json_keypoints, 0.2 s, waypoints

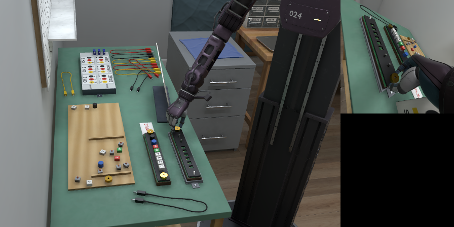R 149 -361 43, 0 0 -100, 99 -14 0, 17, tips 12 19 104, 12 59 106, 5 37 62, -8 34 56, -18 33 50. Base. Camera 1223 226 896, -73 -42 -54, -54 84 7
{"arm": {"points": [148.1, -361.3, 163.3, 130.3, -358.6, 43.2, 166.8, -363.6, 43.3], "thumb": [12.3, 18.6, 104.3], "index": [12.4, 59.4, 105.5], "middle": [5.5, 36.7, 61.8], "ring": [-8.1, 33.8, 55.5], "little": [-17.5, 33.0, 49.9]}, "base": [0.0, 0.0, 0.000]}

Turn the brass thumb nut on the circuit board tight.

{"arm": {"points": [148.8, -361.5, 162.7, 134.2, -358.0, 42.7, 164.7, -364.3, 42.8], "thumb": [12.3, 22.7, 104.2], "index": [12.4, 53.5, 105.5], "middle": [5.5, 36.6, 61.4], "ring": [-8.1, 33.8, 55.1], "little": [-17.8, 33.0, 49.4]}, "base": [0.1, 0.1, 0.000]}
